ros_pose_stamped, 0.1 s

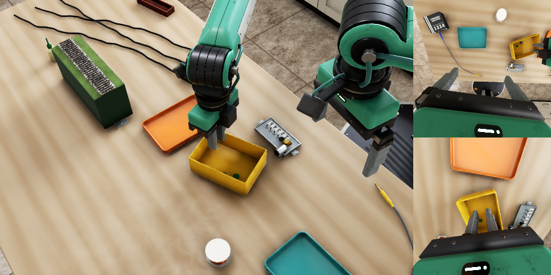R 752 -30 73, 2 2 -100, -90 -43 -2, 18. L 667 234 308, 0 0 -100, 0 -100 0, 110. Camera 1021 541 886, -25 -57 -79, -88 47 -7
right_pose: {position: {x: 0.7521, y: -0.0305, z: 0.0731}, orientation: {x: -0.847, y: 0.531, z: -0.001, w: 0.014}}
right_gripper: {position: 0.0181}
left_pose: {position: {x: 0.6673, y: 0.2336, z: 0.3077}, orientation: {x: 1.000, y: 0.001, z: -0.001, w: 0.000}}
left_gripper: {position: 0.1100}

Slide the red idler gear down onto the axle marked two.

right_pose: {position: {x: 0.7838, y: -0.0357, z: 0.0728}, orientation: {x: -0.865, y: 0.501, z: -0.007, w: 0.020}}
left_pose: {position: {x: 0.6673, y: 0.2337, z: 0.3076}, orientation: {x: 1.000, y: 0.001, z: -0.001, w: 0.000}}
